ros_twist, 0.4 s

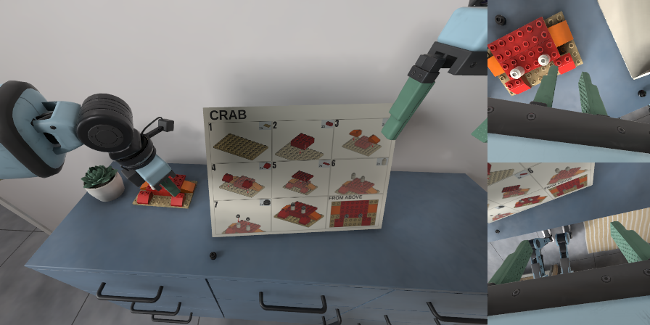R 458 -242 306, 0 0 -100, 0 -100 0, 110. L 524 202 83, 18 -14 -97, -63 -78 0, 30. Base. Camera 243 4 436, 73 4 -68, 5 -100 0

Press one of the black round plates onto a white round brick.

right_twist: {linear: {x: 0.000, y: 0.000, z: 0.000}, angular: {x: 0.00, y: 0.00, z: 0.00}}
right_gripper: {position: 0.110}
left_twist: {linear: {x: -0.180, y: -0.175, z: 0.002}, angular: {x: 0.14, y: 0.29, z: 0.84}}
left_gripper: {position: 0.030}
cmd_vel: {linear: {x: 0.000, y: 0.000}, angular: {z: 0.000}}
